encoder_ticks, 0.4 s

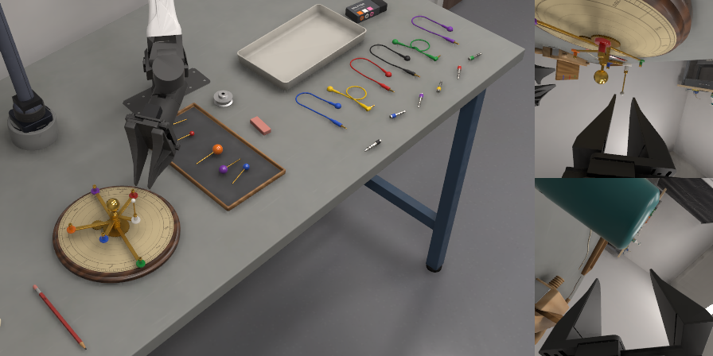R joints -43 -79 171 15 42 32, 274 -304 940, 97 11 -19, 5 73 68, 75. L joints 32 -11 145 -21 66 -11, 355 45 929, 50 -79 -35, 85 53 2, 24. Camera 1375 -544 2099, -53 47 -71, 64 76 2
1563,1145,3997,2216,2527,2408,75,2408,1918,3695,1814,2795,1921,24

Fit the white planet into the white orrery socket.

1563,1145,3997,2216,2527,2408,75,2378,1752,3780,1825,2788,1917,24
